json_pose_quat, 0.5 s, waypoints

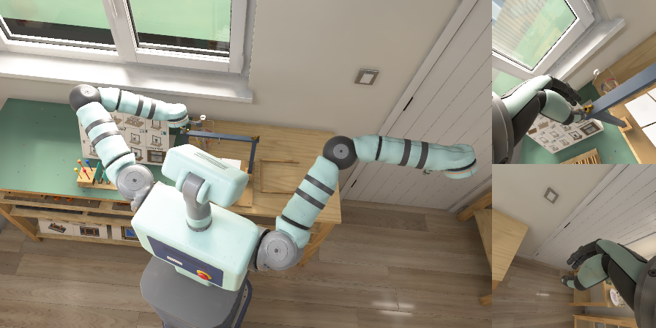R 447 -548 615, 1 0 -100, 99 -12 1, 22, tips 12 22 104, 20 56 105, 5 57 105. L 418 304 367, -1 -1 -100, -87 -50 1, 19, tips 13 -24 105, 20 -55 105, 6 -55 106. Base. Camera -322 -206 1486, 52 16 -84, 40 -91 7
{"right": {"position": [0.447, -0.548, 0.615], "rotation": [0.002, 0.748, 0.663, 0.002], "gripper": 0.022, "thumb": [0.012, 0.022, 0.104], "index": [0.020, 0.056, 0.105], "middle": [0.005, 0.057, 0.105]}, "left": {"position": [0.418, 0.304, 0.367], "rotation": [0.007, 0.865, -0.502, -0.001], "gripper": 0.019, "thumb": [0.013, -0.024, 0.105], "index": [0.020, -0.055, 0.105], "middle": [0.006, -0.055, 0.106]}, "base": [0.000, 0.000, 0.000]}

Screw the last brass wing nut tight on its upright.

{"right": {"position": [0.447, -0.549, 0.615], "thumb": [0.013, 0.022, 0.104], "middle": [0.006, 0.057, 0.105]}, "left": {"position": [0.418, 0.303, 0.368], "rotation": [0.002, 1.000, 0.028, -0.002], "gripper": 0.018, "thumb": [0.013, -0.023, 0.105], "middle": [0.005, -0.055, 0.106]}}
